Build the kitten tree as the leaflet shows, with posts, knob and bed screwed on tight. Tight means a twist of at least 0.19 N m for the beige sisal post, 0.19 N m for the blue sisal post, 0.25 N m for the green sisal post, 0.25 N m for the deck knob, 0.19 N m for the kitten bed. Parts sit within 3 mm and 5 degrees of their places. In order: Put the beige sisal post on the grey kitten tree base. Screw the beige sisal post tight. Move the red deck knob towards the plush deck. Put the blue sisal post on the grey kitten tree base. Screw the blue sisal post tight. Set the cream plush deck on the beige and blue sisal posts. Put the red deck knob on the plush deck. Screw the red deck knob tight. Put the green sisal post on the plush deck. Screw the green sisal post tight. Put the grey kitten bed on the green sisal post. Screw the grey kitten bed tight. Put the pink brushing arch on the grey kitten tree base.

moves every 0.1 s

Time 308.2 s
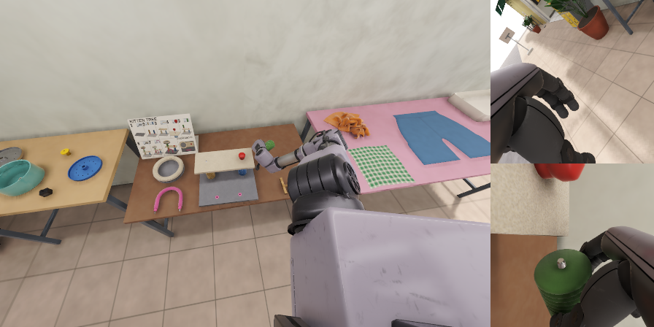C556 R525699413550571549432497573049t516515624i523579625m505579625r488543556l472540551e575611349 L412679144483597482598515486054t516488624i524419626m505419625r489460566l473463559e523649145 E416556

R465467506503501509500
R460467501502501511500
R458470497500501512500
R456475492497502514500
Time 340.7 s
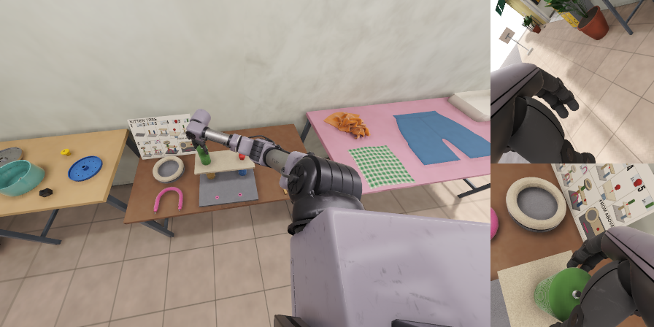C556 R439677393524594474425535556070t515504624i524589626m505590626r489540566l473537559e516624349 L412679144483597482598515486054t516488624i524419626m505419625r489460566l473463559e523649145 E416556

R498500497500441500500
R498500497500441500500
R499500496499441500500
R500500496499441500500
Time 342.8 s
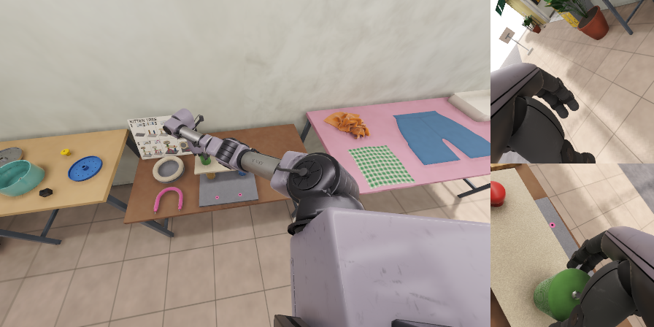C556 R439677393486594532555534424066t515506624i524588626m505587626r489540566l473537559e486615339 L412679144483597482598515486054t516488624i524419626m505419625r489460566l473463559e523650145 E416556

Rt500505500i500496500m500495500
R500500500500501500500t500499500i500496500m500495500
R501500500500501500500t500499500i500496500m500495500
R500500500500502500500i500496500m500500499
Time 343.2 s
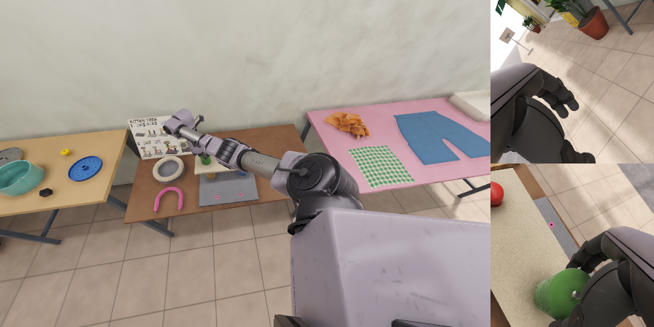C556 R439677393486594532554534423060t515507624i524583626m505582626r489540566l473537559e486615339 L412679144483597482598515486054t516488624i524419626m505419625r489460566l473463559e523650145 E416556

R500500500500503500500i500495500
R499499500500505500500i500499500m500501500
R499500500500510500500t501508500i500497500m500495500
R499500500500517500500t501516499i500494499m500491499r500500497l500500498
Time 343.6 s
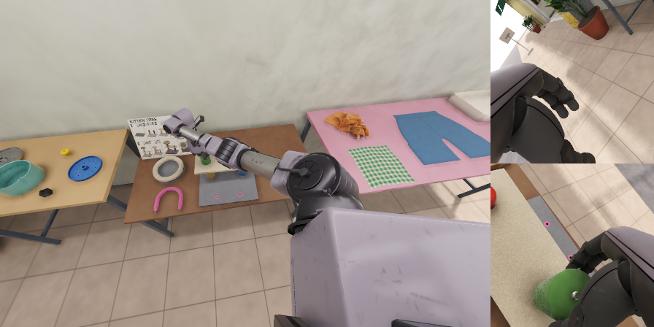C556 R439677393489594533547534418059t515508624i524581626m505582625r489540566l473537559e485614340 L412679144483597482598515486054t516488624i524419626m505419625r489460566l473463559e523649145 E416556

R498500500500529500500t501522498i499490499m500489498
R498500500500540500500t502520498r500500497l500500497
R497500500500549500500t503521498i499488499m500489498r500500497
R496500501501556500500l500500498
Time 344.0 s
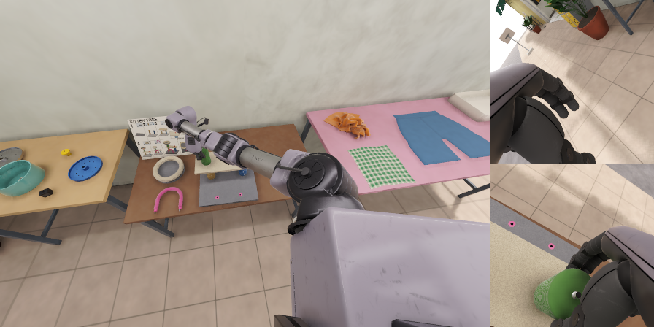C556 R439677392509594533496534406055t513510624i523580625m505581625r489540562l473537556e485611342 L412679144483597482598515486054t516488624i524419626m505419625r489460566l473463559e523650145 E416556

R497500502501557500500r500500497l500500498
R497500503501558500500
R498500504501559500500r500501497l500501498
R499500504501557500500
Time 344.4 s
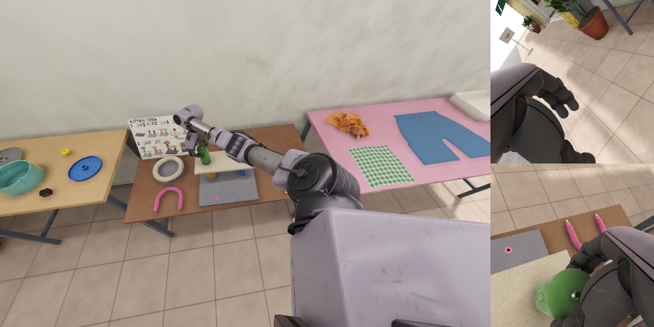C556 R438677393532594515427534441055t514510624i523580626m505581625r488541559l473538554e496615347 L412679144483597483598515486054t516488624i524419626m505419625r489460566l473463559e523649145 E416556

R500500504501559500500
R501500504502559499500r500501498l500501498
R501500503501558499500
R502500503501559499500
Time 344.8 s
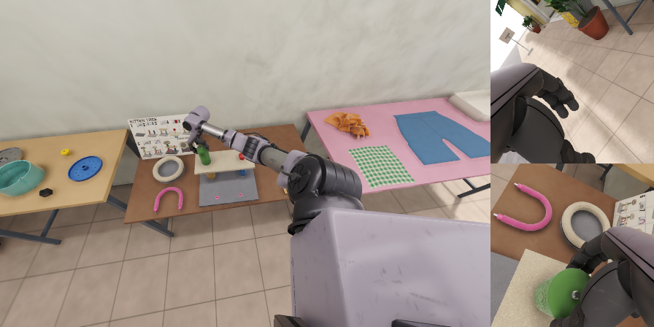C556 R438677393532594485408534518055t514510624i523580626m505581625r488542556l473539552e511621350 L412679144483597483598515486054t516488624i524419626m505419625r489460566l473463559e523649145 E416556

R503500503501558499500
R503500502500559499500m500488497r500501500l500501499
R504500501500558498500
R504500501500557498500
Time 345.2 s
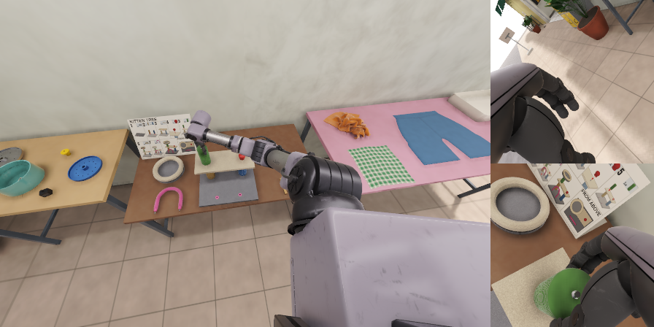C556 R439677394510594467453534582055t514510624i524580626m505581625r488543556l472540551e517625348 L412679144483597482598515486054t516488624i524419626m505419625r489460566l473463559e523649145 E416556

R504500500499559499500
R504500499499558499500
R503499498499558499500
R503499498499558499500
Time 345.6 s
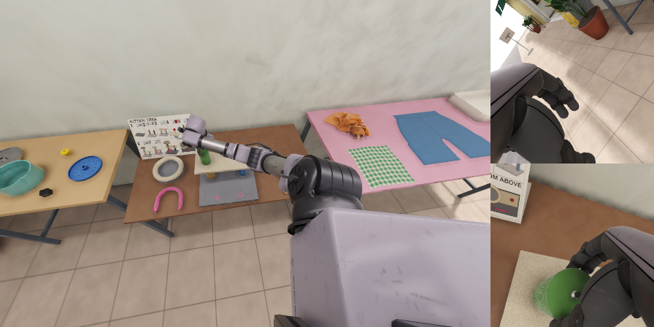C556 R439677394481594471532534588055t515510624i523580626m505581625r488543556l472540551e512629343 L412679144483597482598515486054t516488624i524419626m505419625r489460566l473463559e523650145 E416556

R502500497499559499500
R502499497499555499500
R501499497499546500500
R500499498499534500500
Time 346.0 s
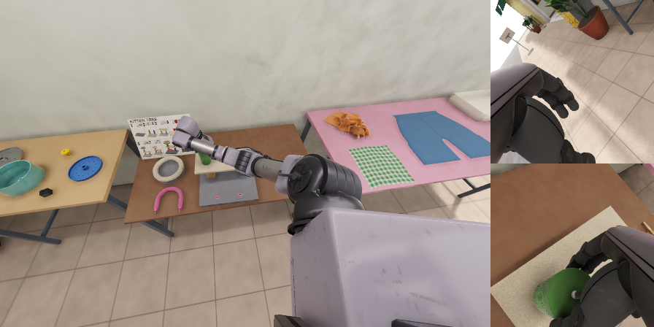C556 R440677393466594493586534539055t514510624i523580626m505580625r488543556l472540551e501628338 L412679144483597482598515486054t516488624i524419626m505419625r489460566l473463559e523650145 E416556

R500499499499519500500
hold
hold
hold
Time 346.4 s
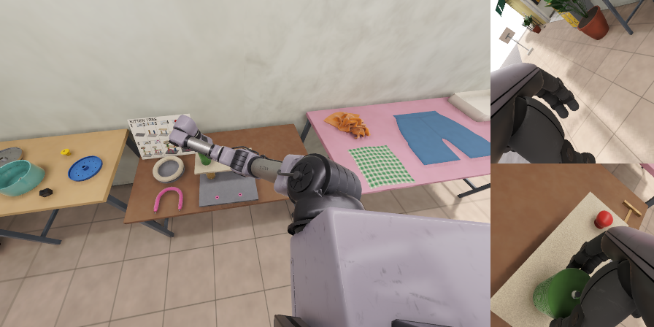C556 R440677393466594499591533524055t515510624i523580626m505580625r488543556l472540551e498626338 L412679144483597482598515486054t516488624i524419626m505419625r489460566l473463559e523650145 E416556

hold
hold
R500498501
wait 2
Rt501510499i500494499m500494499
R500498501500499501500t500499500i500499500m500499500
R500498501499498501500i500501500m500501500
R500499501499496501500
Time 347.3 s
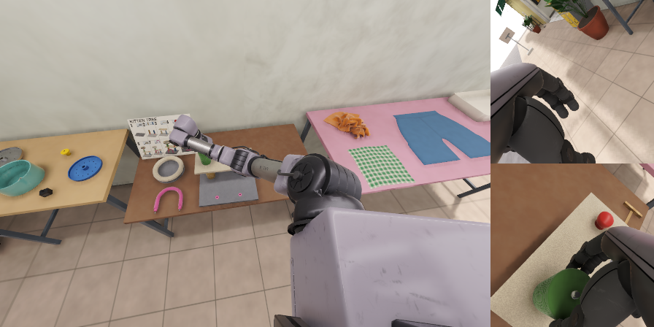C556 R440676393466594498591533525058t515508624i524581626m505581625r488543556l472540551e498626338 L412679144483597482598515486054t516488624i524419626m505419625r489460566l473463559e523649145 E416556

R499499501500491501500t501500500i500501500m500501500
R499500501500484501500t500499500i500501500m500501500
R499501502500472501500t500495500i500505500m500505500
R499500503500461501500t500495500i501508500m500508500r500498504l500499504
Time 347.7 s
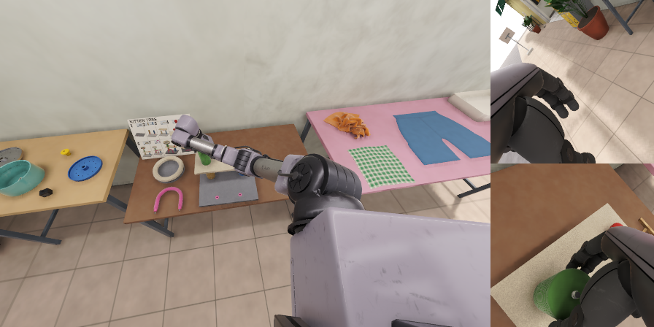C556 R439676394467594489581534547062t515507624i524584626m505584625r488543556l472540551e502628339 L412679144483597482598515486054t516488624i524419626m505419625r489460566l473463559e523650145 E416556

R498500503500452500500t500497500r500499505l501498506
R497501502500445500500i500502500m500503500r500499505l501498507
R497500502500441500500t500501500m500499500r500499505
R497500501500441500500m500499500r500499505l500500503
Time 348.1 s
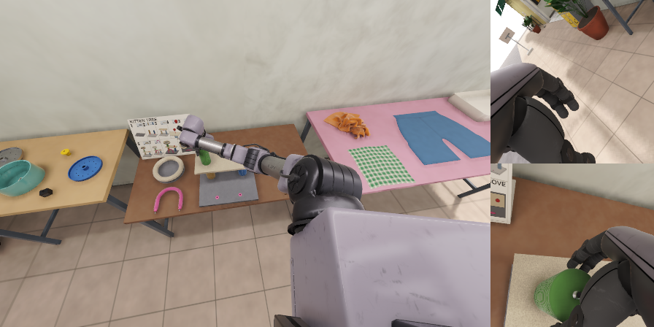C556 R439676394485594469525534591071t515504624i524590626m505590625r489541562l473538558e511628343 L412679144483597483598515486054t516488624i524419626m505419625r489460566l473463559e523649145 E416556

R496500500499441501500r500499504
R496500500499442501500
R497499499500442501500
R497500498500442501500
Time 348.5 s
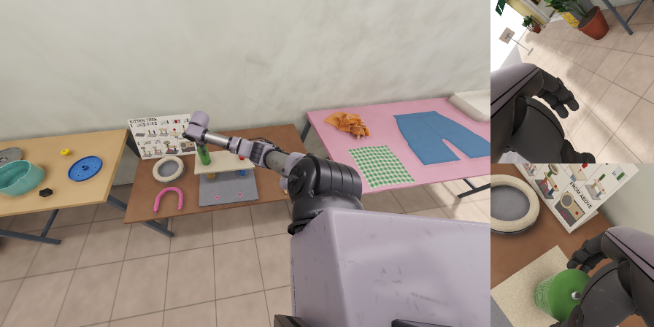C556 R439676393515594468446535577070t515504624i524589626m505589625r489540566l473538559e516625348 L412679144483597483598515486054t516488624i524419626m505419625r489460566l473463559e523650145 E416556

R497500498499442500500
R497500497499442500500
R498500497500442501500
R500500496500442501500
